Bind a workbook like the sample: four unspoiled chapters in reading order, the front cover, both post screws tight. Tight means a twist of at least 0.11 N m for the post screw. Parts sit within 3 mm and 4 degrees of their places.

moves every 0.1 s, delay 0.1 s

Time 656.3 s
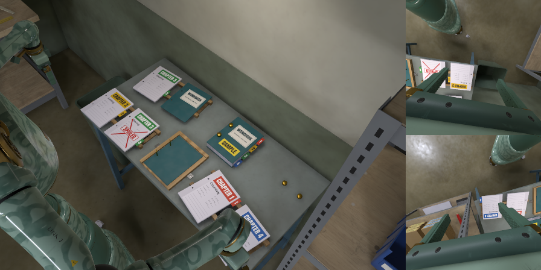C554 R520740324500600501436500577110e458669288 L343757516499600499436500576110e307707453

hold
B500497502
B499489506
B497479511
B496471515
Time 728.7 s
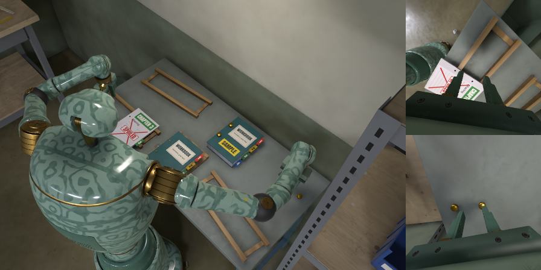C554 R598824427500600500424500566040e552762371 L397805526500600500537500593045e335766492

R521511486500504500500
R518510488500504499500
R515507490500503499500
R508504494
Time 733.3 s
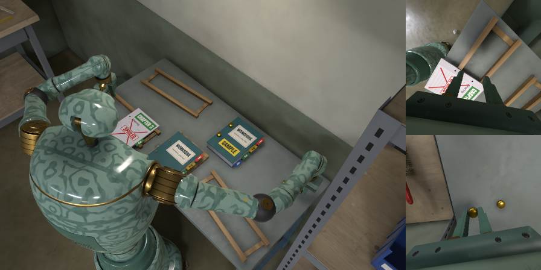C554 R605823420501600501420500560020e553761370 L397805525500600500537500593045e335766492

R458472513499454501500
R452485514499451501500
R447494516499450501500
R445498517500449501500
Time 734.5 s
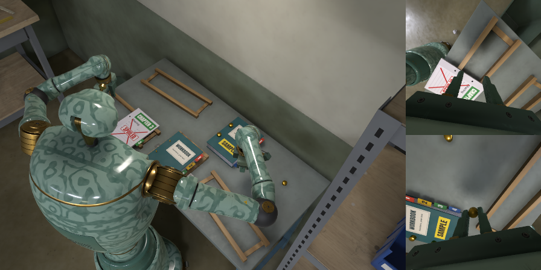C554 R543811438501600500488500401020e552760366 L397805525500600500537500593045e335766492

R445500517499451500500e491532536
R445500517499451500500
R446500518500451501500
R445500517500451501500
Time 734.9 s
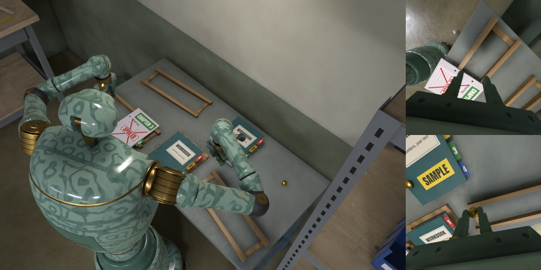C554 R520811445501600500556499417020e549773381 L397805526500600500537500593045e335766492

R445500517500451501500e486512547
R445500517500452500500e486505548
R445499517500451501500e483500549
R445499516500451501500e479497550
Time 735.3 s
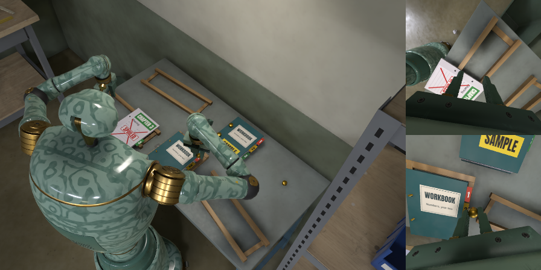C554 R497811452501600500597499475020e543778401 L397806525500600500537500593045e335766492

R445499516499451501500e475498549
R447500516499452501500e470500546
R452501514500456501500e470500539
R458502512500462501500e472503530
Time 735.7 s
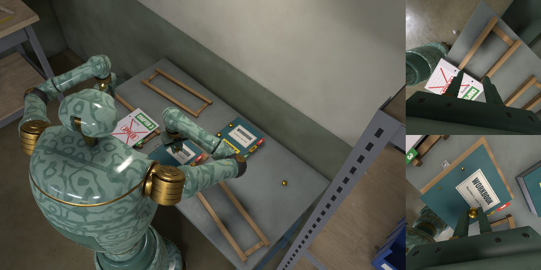C554 R475811459501600500589499546020e533777422 L397805526500600500537500593045e335766492

R467504510500468501500e476503522
R474505508500472501500e479505515
R479506506500477501500e482508509
R484505504500481501500e486506506
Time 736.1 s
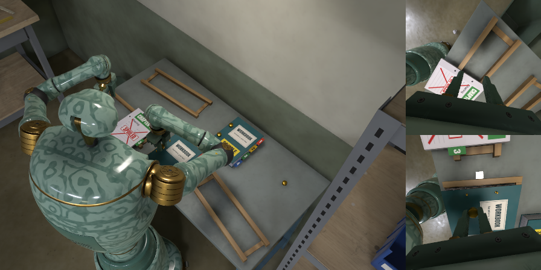C554 R460813464501600500556499583020e522778432 L397805526500600500537500593045e335766492

R491503502500489500500
hold
hold
hold
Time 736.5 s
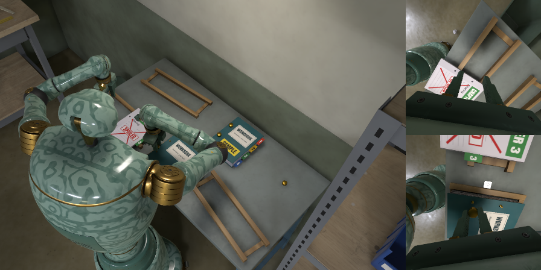C554 R456814465501600500540500592020e518779434 L397805526500600500537500593045e335766492

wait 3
R499501500
R498503500500500501500
R497504501
R498505501
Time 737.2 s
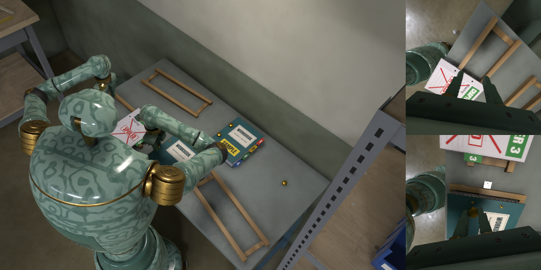C554 R455815465500600500540500592020e518780434 L397805526500600500537500593045e335766492

R498505501
R498505500
R498505500
R498505500
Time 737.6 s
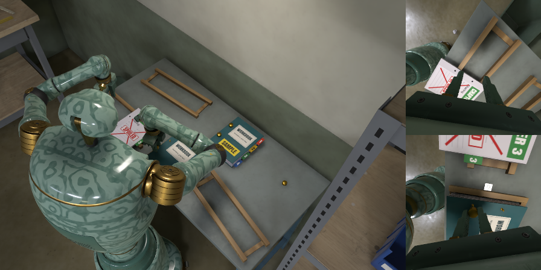C554 R454817466500600500540500592020e516782433 L397805526500600500537500593045e335766492

R499505500
R499505500
R500505500
R500505500
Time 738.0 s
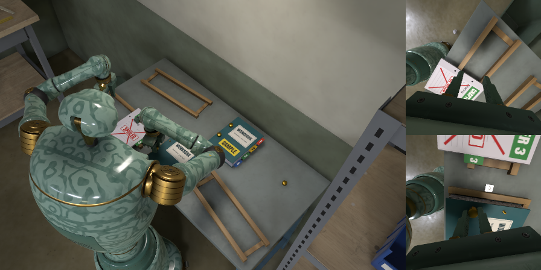C554 R454820466500600500540500592020e515784432 L397805526500600500537500593045e335766492

R500505499
R500505499
R500505499
R500506500
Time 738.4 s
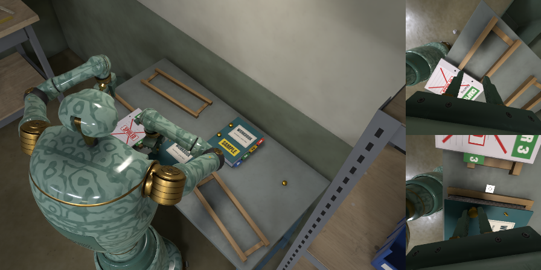C554 R454822466500600500540500592020e515786431 L397805526500600500537500593045e335766492

R500505500
hold
R500499499
hold
